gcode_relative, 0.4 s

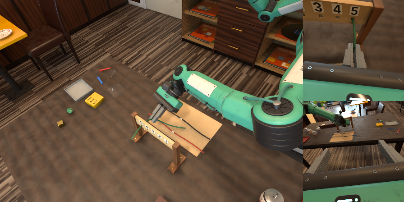R 593 -35 1090, -7 98 -18, 100 7 0, 110. L 464 680 868, 21 78 -59, 97 -24 3, 4. Camera 127 997 1511, 47 -45 -76, -78 -62 -11

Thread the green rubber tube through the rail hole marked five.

T2 G91 G1 X0.3 Y4.5 Z3.6 A-1.5 B-0.4 C0.8 S0.0
